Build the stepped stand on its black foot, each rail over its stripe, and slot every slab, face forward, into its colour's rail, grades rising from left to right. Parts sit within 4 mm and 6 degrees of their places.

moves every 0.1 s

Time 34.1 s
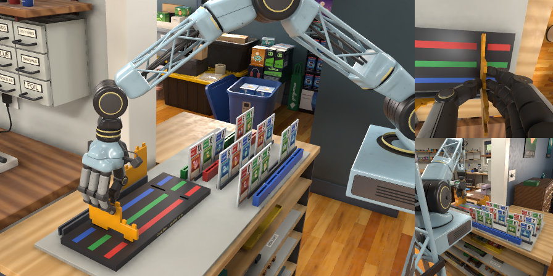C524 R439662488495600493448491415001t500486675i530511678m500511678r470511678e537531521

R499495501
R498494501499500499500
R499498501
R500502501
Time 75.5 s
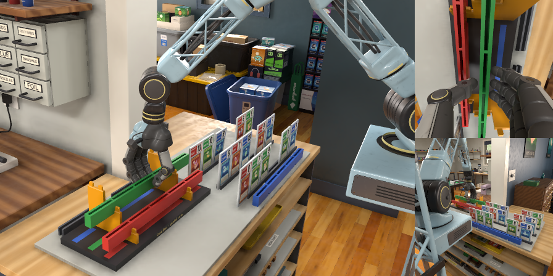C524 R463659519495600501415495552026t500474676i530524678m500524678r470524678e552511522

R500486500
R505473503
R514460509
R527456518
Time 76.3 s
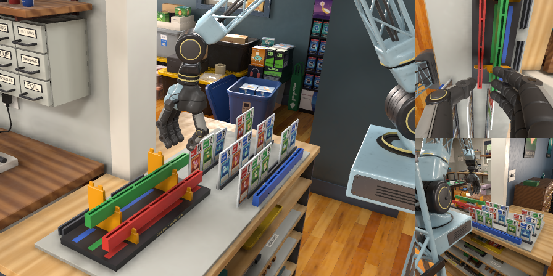C524 R488634534495600501414495551032t500472676i530527678m500527678r470526678e578491527

R558490538
R558493539
R558495539500499498500
R558495539
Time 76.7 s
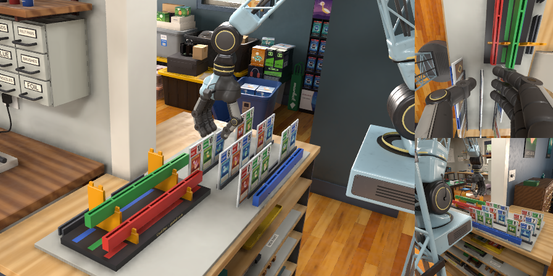C524 R513631550497600501414497550032t500472676i530527678m500527678r470526678e596482531

R558496538
R558496538500500498500
R558496539
R557498539500500498500
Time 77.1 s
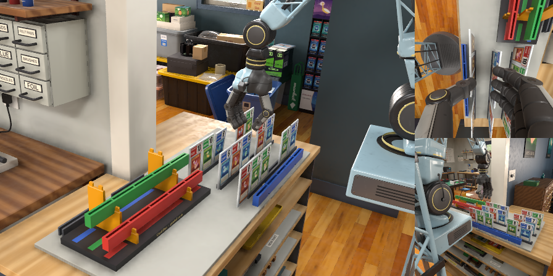C524 R538629565497600500413498550032t500472676i530527678m500527678r470526678e612477533

R558500539
R558503539500500498500
R557509538
R553518536501500498500
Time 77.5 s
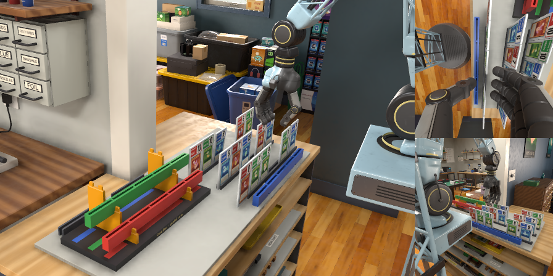C524 R563632580498600499413499550032t500472676i530527678m500527678r470526678e623475533

R545529531
R533534523
R517532513
R506524505
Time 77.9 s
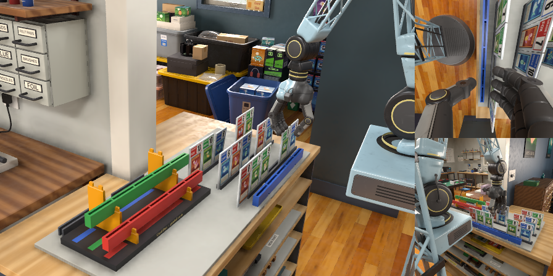C524 R574645588499600500413500550032t500472676i530527678m500527678r470526678e618477541

R501514501
R500506500
hold
hold
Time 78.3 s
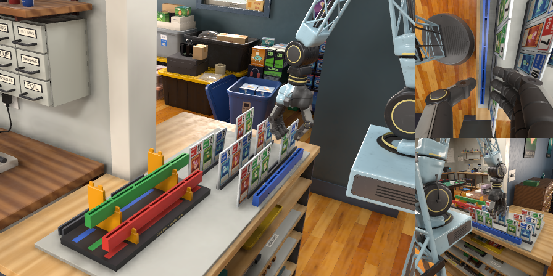C524 R575647588500600500413500550032t500472676i530527678m500527678r470526678e615478544

R501512502
R502526503
R501540503
R500548501t500501500i500497500m500497500r500498500
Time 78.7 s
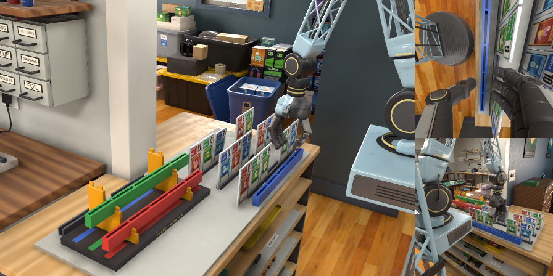C524 R575660589500600500413500550032t500472676i530527678m500526678r470526678e607482552

R500551500t500502499i500498499m500498499
R500550501t500511497i500494498m500494498r500494499
R500540500t500502500i500499500m500499500r500498500
R500527499t500504499i500497499m500497499r500497499
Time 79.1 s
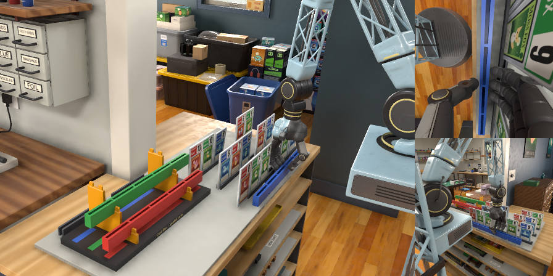C524 R575679589500600500413500550023t500477674i530523678m500523678r470523678e591495569

R500513500t500497502i500501501m500501501r500500501
Rt500501501i500497500m500497500r500496500
Rt500502502i500497501m500497501
Rt500504500i500496500m500496500r500495500
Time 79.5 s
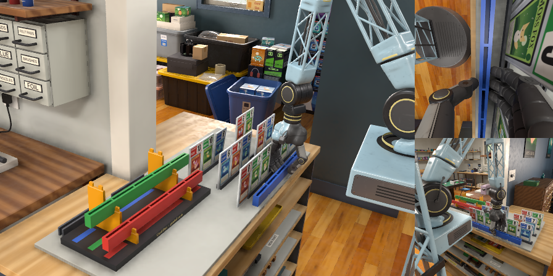C524 R575681589500600500413500550020t500477676i530520678m500520678r470520678e589497573

Rt500505500i500496500m500496500r500501500
Rt500501500i500495500m500495500r500501500
Rt500502500i500499500m500499500r500498500
Rt500514494i500494497m500493497r500491497
Rt500525488i500488495m500488495r500486495
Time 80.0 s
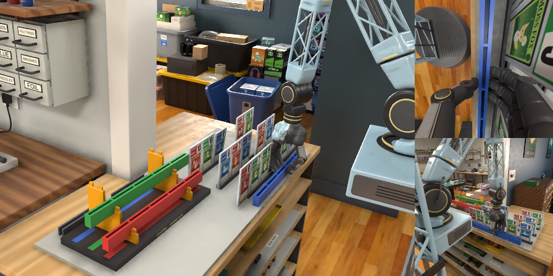C524 R575681589500600500413500550015t500479676i530518678m500518678r470518678e590497573

Rt500531484i500485494m500485494r500484494
Rt500529485m500485494
Ri500485494m500484494r500484494
Rt500528486
hold
R500498500
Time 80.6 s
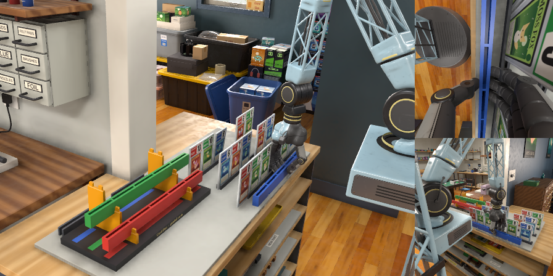C524 R575681589500600500413500550013t500481675i530518678m500518678r470518678e589497573

R500488500
R501476499
R501462499
R501452500
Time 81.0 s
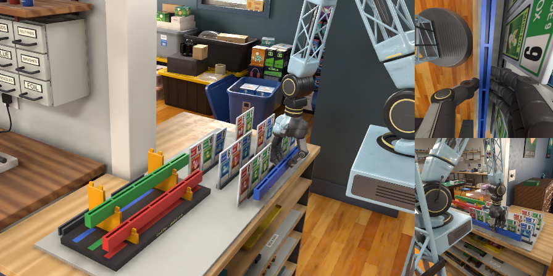C524 R575672589500600501413499550013t500481675i530518678m500518678r470518678e595491564

R498447499
R496446497
R490446494
R478446488
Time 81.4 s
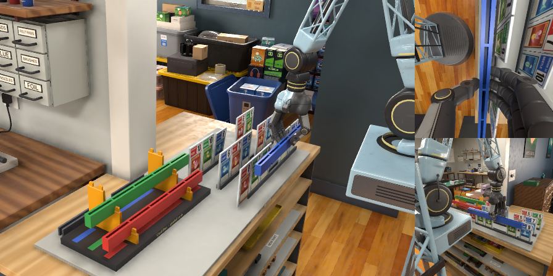C524 R573650588500600501413499550013t500481675i530518678m500518678r470518678e612479545

R465448482
R454456476
R447466473
R443475470499500501500
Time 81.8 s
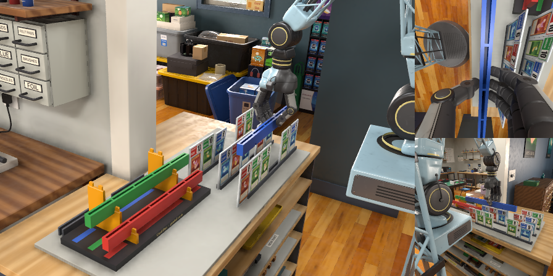C524 R555631579500600501413500550013t500481675i530518678m500518678r470518678e620476534

R441480468
R440485468
R439489468500500502500
R439492468
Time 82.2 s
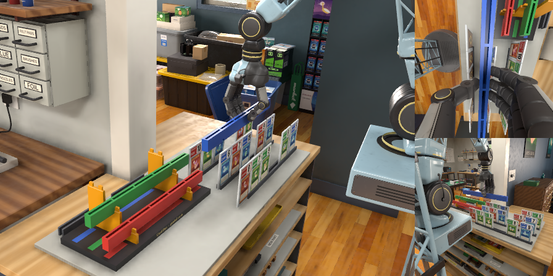C524 R530624566499600502413499550013t500481675i530518678m500518678r470518678e611477532

R439493467
R439495468499501502500
R439496468
R440497468
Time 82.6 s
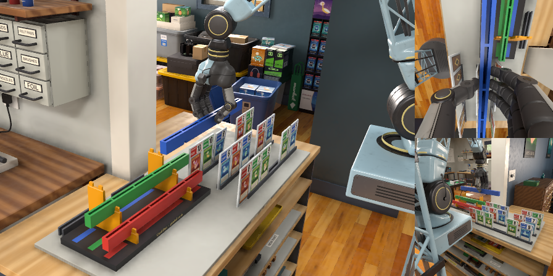C524 R503622553498600502414498551013t500481675i530518678m500518678r470518678e595483532

R439498467500500502500
R438500468
R439503468500500502500
R440508469
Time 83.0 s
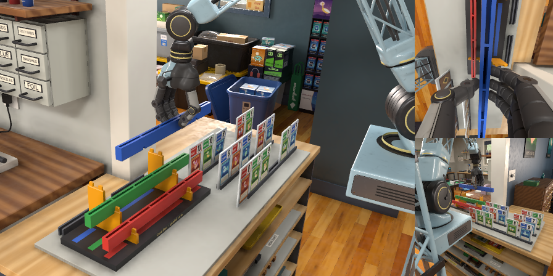C524 R477623540498600502414497551013t500481675i530518678m500518678r470518678e577491529

R443515470
R450525474499500502500
R460532480
R477531489
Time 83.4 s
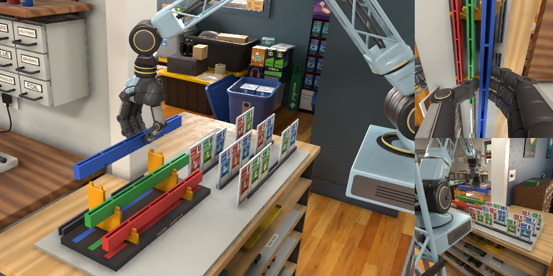C524 R455633529497600502414496551013t500481675i530518678m500518678r470518678e559505526

R491524496500500502500
R499515500
R501508501
R500503501t500527487i500484493m500483493
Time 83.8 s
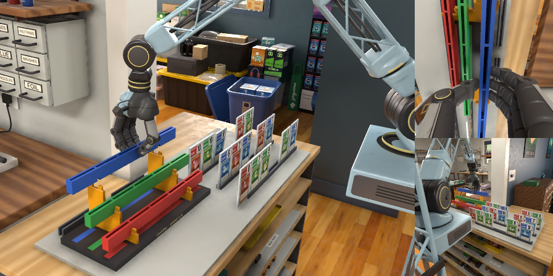C524 R453641528496600503414495551013t500481675i530518678m500518678r470518678e554509525

R501501501
hold
hold
hold
R500500501499500500500
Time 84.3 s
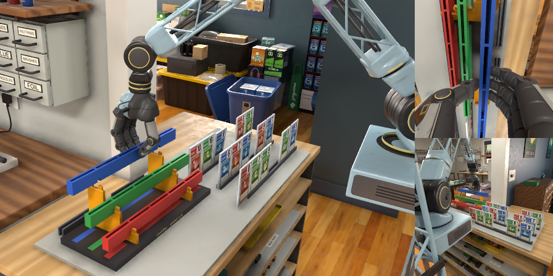C524 R453641528496600503414495551013t500481675i530518678m500518678r470518678e554509525

R501502501
R501503501
R501504500499499500500
R500504500
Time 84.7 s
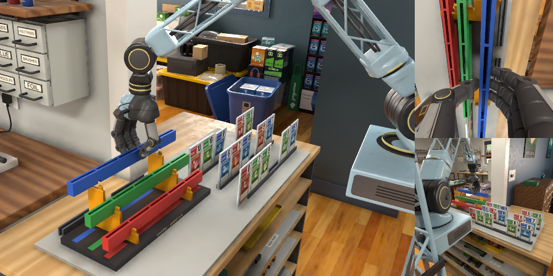C524 R453643528496600502414496551013t500481675i530518678m500518678r470518678e554510526

R500504501
R500504500
R501504500
R501505500
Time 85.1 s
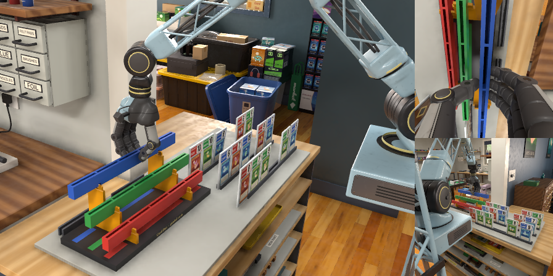C524 R453645528496600501414496551013t500481675i530518678m500518678r470518678e553511526

R500504500
R500504500
R500504500
R501504500
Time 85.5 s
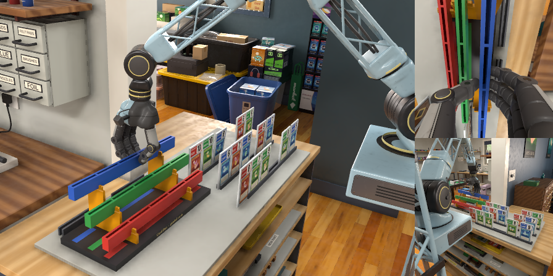C524 R453647528496600501414496551013t500481675i530517677m500518678r470518678e552512526

R501504500
R501504500
R500499500500500500500
hold
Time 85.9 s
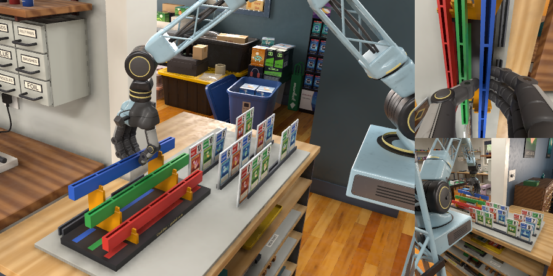C524 R453648528495600501414496551013t500481675i530517677m500518678r470518678e552511526

hold
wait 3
Rt500526488i500485494m500484493
R501500500501500499500t500513495i500493497m500492497r500492497
Rt500499500i500499500m500500501r500500501
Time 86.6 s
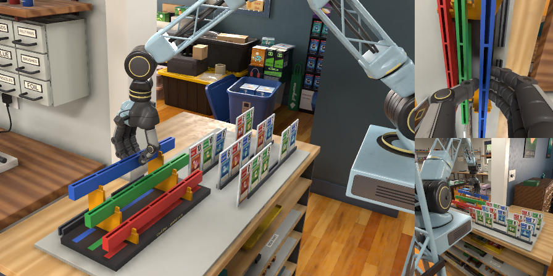C524 R453648528496600501414496551014t500481675i530518677m500518678r470518678e552512526

Ri500501500m500501500r500501500
hold
R500501500t500500499m500501499r500501499
Rt500499500i500501500
Rt500497500i500503500m500503500r500503500
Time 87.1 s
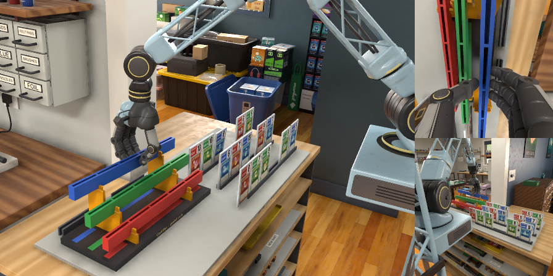C524 R453648528496600501414496551018t500478675i530519677m500520678r470520678e552512526

Rt500497500i500504500
Ri500502500r500502500
Ri500501500m500502500r500502500
Rt500499500i500501500
Rt500499501
Rt500499501i500501501
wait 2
Rt500504500i500497500m500497500r500496500
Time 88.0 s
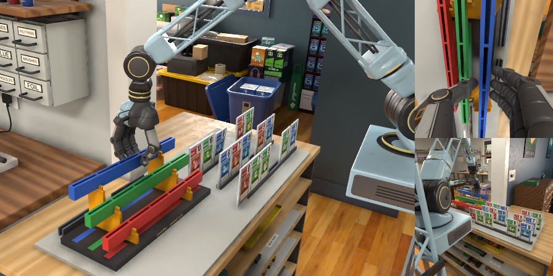C524 R453648528496600501414496551026t500474676i530524678m500524678r470524678e552512526

Rt500505500i500494500m500496500r500495500
Rt500505500m500496500r500495500
Rt500505500i500494500m500496500r500495500
Rt500501500i500494500m500496500r500495500
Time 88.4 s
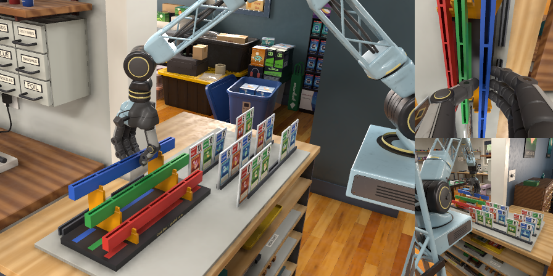C524 R453648528496600501414496551017t500479676i530518679m500519678r470519679e552512526

Ri500499499m500495500r500500499
Rt500509497i500496498m500497499r500496498
Rt500521491i500490496m500492497r500490496
Rt500530485i500484494m500487494r500484494
Rt500530484i500483493m500485493r500483493
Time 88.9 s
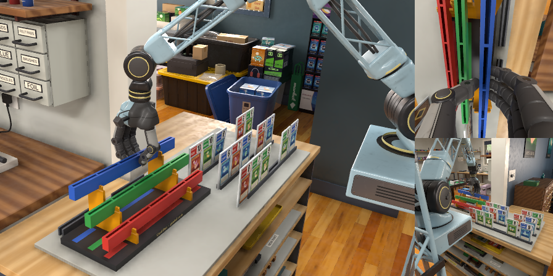C524 R453648528496600501414496551014t500480676i530518678m500518678r470519678e552512526

Ri500483493
hold
Rt500529486r500483494
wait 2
R500499501500501501500
hold
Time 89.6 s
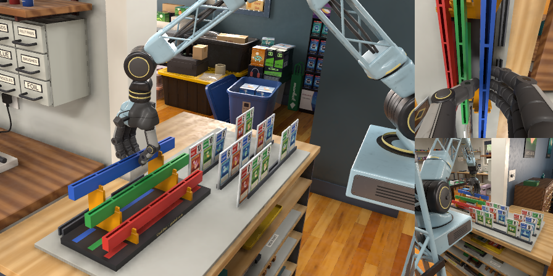C524 R453648528496600502414495551014t500481675i530517678m500518678r470518678e552512526

R500499501499501500500
hold
hold
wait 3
R500499500500500500500
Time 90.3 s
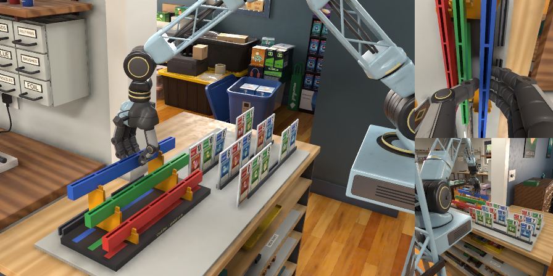C524 R453648528496600501415496552014t500481675i530517678m500518678r470518678e552512526

R500500500501500500500
R500501499502500500500
R500501499502500499500
hold
